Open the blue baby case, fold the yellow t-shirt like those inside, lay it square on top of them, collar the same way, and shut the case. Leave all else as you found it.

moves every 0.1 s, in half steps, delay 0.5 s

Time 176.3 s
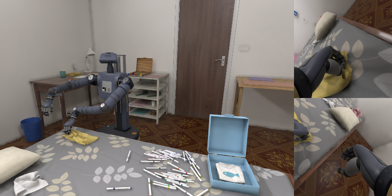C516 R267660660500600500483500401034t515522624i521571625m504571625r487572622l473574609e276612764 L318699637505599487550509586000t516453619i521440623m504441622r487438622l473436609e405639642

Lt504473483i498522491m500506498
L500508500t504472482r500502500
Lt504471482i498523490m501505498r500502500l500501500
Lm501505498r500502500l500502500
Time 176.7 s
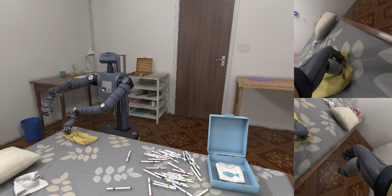C516 R267660660500600500483500401034t515522624i521571625m504571625r487572622l473574609e276612764 L318699637505599487550509586000t517453619i521440624m504444622r487441622l473440609e405639642

Lt504473483i496523490m501506498r500502500
hold
Lt506473482i500525489m501507497r501502499l500501500
Lt505472482m500508496l500501500
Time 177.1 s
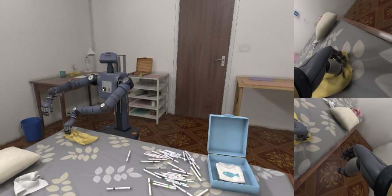C516 R267660660500600500483500401034t515522624i521571625m504571625r487572622l473574609e276612764 L318698637504599487549509586000t517450619i523441625m504446622r487444622l473442609e405639642

hold
Lr500501500l500501500
Li500525489m501509497
hold
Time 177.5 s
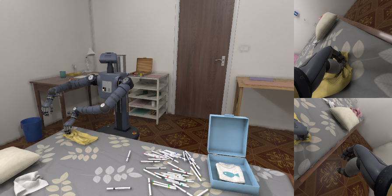C516 R267660660500600500483500401034t515522624i521571625m504571625r487572622l473574609e276612764 L318698637504599487549509586000t516450619i522442625m504445623r487446622l472444609e405639642

Lt506472481r500501500
L501502498500500500500t506471481i500526488r500502500l500501500
L504502498501500498500
L505498497503498497500
L505492497503498497500t506470480m502509495
L504484495503500497500t506472482i499525488m501509496
L504478495t505478488i499521491m501507497
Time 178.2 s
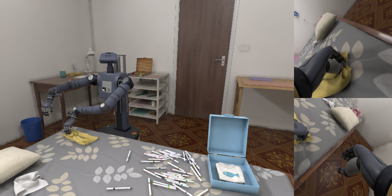C516 R266660660500600500483500401034t515522624i521571625m504571625r487572622l473574609e276612764 L317698637504599487550509586000t514450620i520442625m503446624r488447622l472446609e405639642

L507476495503500500500t503485493i499517494m500505498
L507476495504498501500t503490496i500514495m501503499l500501500
L508478494504498501500
L509480492504500501500m501505498r500501500
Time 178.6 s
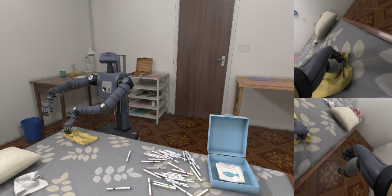C516 R266660660500600500483500401034t515522624i521571625m504571625r487572622l473574609e276613764 L318698637505599488549508587000t515450620i520442626m504446624r488449622l472447609e405639642

L512480492506500502500t503488495
L511482494
L510486495503500503500
L507490495r500501500l500501500
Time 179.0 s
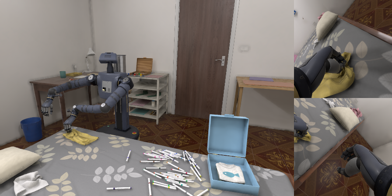C516 R266660660500600500483500401034t515522624i521571625m504571625r487572622l473574609e276612764 L319692636506599491549505587000t514451621i521442626m504445625r488449622l472447609e407637639

L504494495
L501496498501500498500
hold
hold
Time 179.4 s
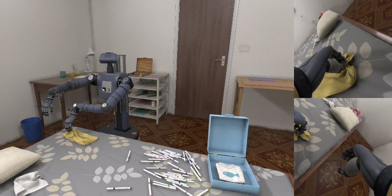C516 R266660660500600500483500401034t515522624i521571625m504571625r487572622l473574609e276612764 L322688635504600494549503587000t515451621i521442626m504445625r488450622l472448609e410637636

hold
R504500498 L503496500500500503500
R507500495 L505490497502500504500
R512498492500502500500 L511486494505500507500
